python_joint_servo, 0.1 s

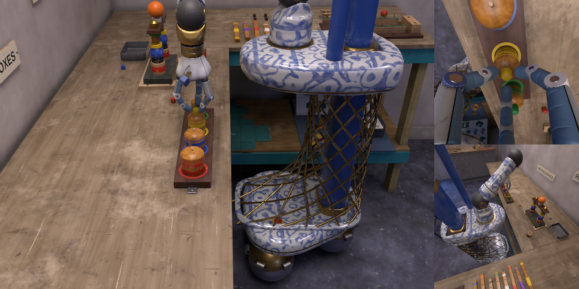R joints -14 53 58 97 128 -60 -50, 356 390 945, 0 0 -100, 77 -64 0, 27, tips 0 -22 146, 18 10 146, -19 11 147. Torso joints 591. Base. Camera 252 1452 1517, 4 -83 -55, -100 -3 -2
arm.servo_j([-0.240, 0.929, 1.016, 1.698, 2.241, -1.051, -0.880])
arm.gripper.move(0.027)
arm.move_thumb(0.000, -0.022, 0.146)
arm.move_index(0.018, 0.010, 0.146)
arm.move_middle(-0.019, 0.011, 0.147)
torso.move(0.591)
base.move(0.000, 0.000, 0.000)

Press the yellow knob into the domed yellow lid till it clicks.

arm.servo_j([-0.227, 0.915, 1.029, 1.702, 2.253, -1.063, -0.889])
arm.gripper.move(0.028)
